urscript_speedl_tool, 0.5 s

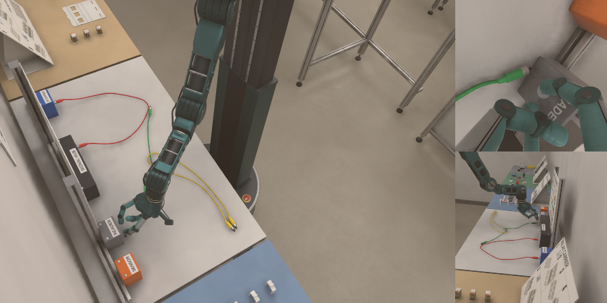R -210 1354 555, -63 67 -39, -56 -75 -36, 32, tips 0 30 107, 19 11 152, -19 11 152. Base. Camera 2256, 8 84 54, 100 -10 0

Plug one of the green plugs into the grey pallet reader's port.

speedl(in_tool([0.004, -0.023, 0.000, -0.01, 0.35, -0.30]), a=5)
rq_move(200)
set_thumb([0.000, 0.000, 0.000])
set_index([0.000, 0.000, 0.000])
set_middle([0.000, 0.000, 0.000])
set_base([0.000, 0.000, 0.000])
